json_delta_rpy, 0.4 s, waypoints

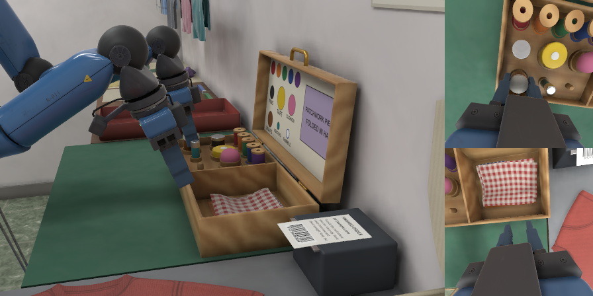R 524 -274 878, 34 3 -94, 9 -100 0, 32. L 580 40 844, 22 0 -98, 0 -100 0, 36. Base. Camera 453 -1056 1177, 17 94 -31, 98 -19 -3

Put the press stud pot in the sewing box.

{"right": {"position": {"x": 0.1, "y": -0.1, "z": 0.2}}, "left": {"position": {"x": 0.0, "y": 0.0, "z": -4.4}, "grip": 0.00}, "base": {"forward": 0.2, "left": 0.0, "turn_left": 0.0}}
